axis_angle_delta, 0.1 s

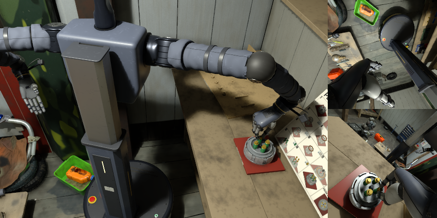R 62 -619 896, 0 -1 -100, -47 88 -1, 1, tips 14 34 124, 16 57 125, 6 44 68, -10 40 60, -21 39 55. L 11 377 912, -63 -77 -9, -1 -11 99, 96, tips 15 12 123, 21 -106 124, 4 -106 125, -13 -107 122, -28 -104 102. Base. Camera -802 -437 1798, 70 19 -69, 25 -97 -1

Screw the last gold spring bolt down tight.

right position: 0.0 -0.1 0.0; rotation: 0.00 0.00 -1.00 26.0; gripper: 0.0; thumb: 0.2 0.9 -0.3; index: 0.1 -0.8 -0.3; middle: 0.0 0.0 -0.3; ring: 0.0 0.1 -0.3; little: 0.0 0.1 -0.1
left position: 0.0 0.0 0.0
base: 0.0 0.0 0.0
